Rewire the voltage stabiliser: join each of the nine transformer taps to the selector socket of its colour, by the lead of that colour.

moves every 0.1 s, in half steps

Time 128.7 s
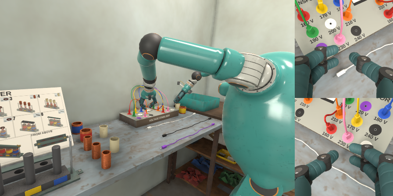C512 R559567556447584504524511596016t500483645i512517646m488516647e657486552 L505568506499585553598491516017t500517645i512483647m488484646e504486407

R535476481514488467500 L516478462469510514500
R536478479514488467500 L518478461469510514500
R538482478512488467500 L519482458467512515500
R540486477512488467500 L520486457467512515500
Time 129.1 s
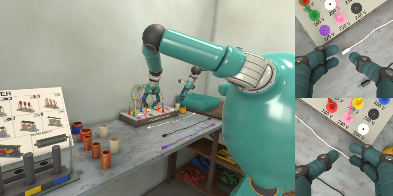C512 R567563551468594509516496599017t500483645i512517646m488516647e655478549 L509563496492594533599505509017t500517645i512484647m488484646e507478409

R541490474513488468500 L522490457469510514500e517466518
R543494470513488468500 L524494451469510514500e517468520
R548496470513486468500 L525498448469510514500e517472518
R548500470514486467500 L527502447469512514500
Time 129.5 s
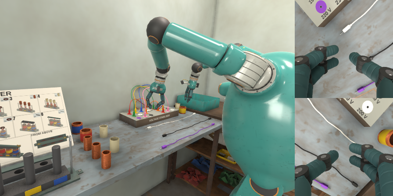C512 R578561545489598517503484599017t500483645i512517646m488516647e651472546 L514562485484598511599517498017t500517645i512484647m488484646e510471413

R548504468514488467500e470476482 L526504446469512514500
R552508466513488468500e467478481 L527508445469510514500
R554510465513488468500 L530512441467510515500
R556516464512488467500 L532518440467512515500
